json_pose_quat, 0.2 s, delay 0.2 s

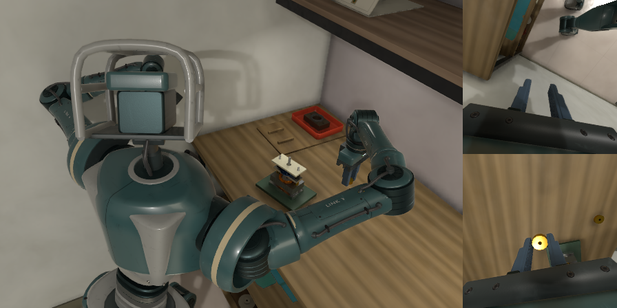R 563 -229 148, 1 0 -100, -99 16 -1, 26. L 330 330 221, 0 0 -100, -99 17 0, 32. Base. Camera -341 -491 930, 62 49 -62, 62 -78 1
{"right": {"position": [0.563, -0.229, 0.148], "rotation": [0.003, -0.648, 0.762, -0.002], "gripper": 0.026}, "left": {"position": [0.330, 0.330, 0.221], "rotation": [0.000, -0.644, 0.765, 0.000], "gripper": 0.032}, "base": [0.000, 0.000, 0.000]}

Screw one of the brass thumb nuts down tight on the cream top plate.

{"right": {"position": [0.556, -0.199, 0.180], "rotation": [0.000, -0.799, 0.601, -0.002], "gripper": 0.016}}
